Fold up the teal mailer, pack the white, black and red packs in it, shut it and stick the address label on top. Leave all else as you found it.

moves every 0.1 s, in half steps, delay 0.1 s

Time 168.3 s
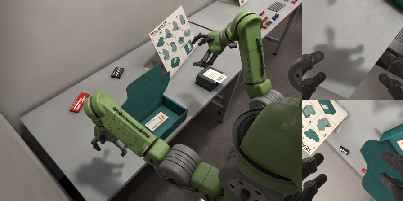C547 R548640448451576544501551414086t518449647i518551647m482551647r482449647e605656384 L456692363501600500597500476086t519551647i518449647m482449646r482551647e517646319

hold
hold
L500500500
L500500500
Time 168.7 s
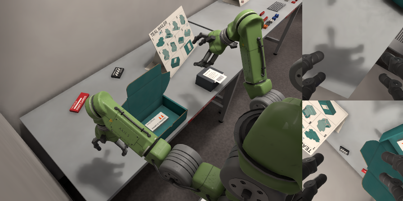C547 R548640448451576544501551414086t518449647i518551647m482551647r482449647e605656385 L456692364500600500597500476086t519551647i518449647m482449646r482551647e517646320

hold
hold
hold
B503500500
B510499500
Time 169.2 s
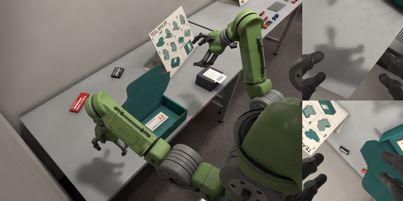C547 R548640448451575544501551414086t518449647i518551647m482551647r482449647e605656385 L456692364500600500597500476086t519551647i518449647m482449646r482551647e517646320

B518499499
B526498499
B532498498
B538498498
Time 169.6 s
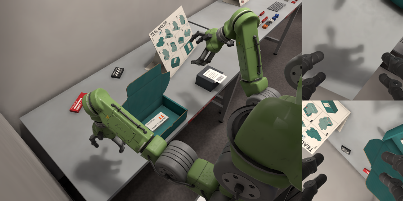C547 R542640455451575544501551414086t518449647i518551647m482551647r482449647e598656392 L449692371500600500597500476086t519551647i518449647m482449646r482551647e510646327

B544498498
B549497498
B552497498
B555497498
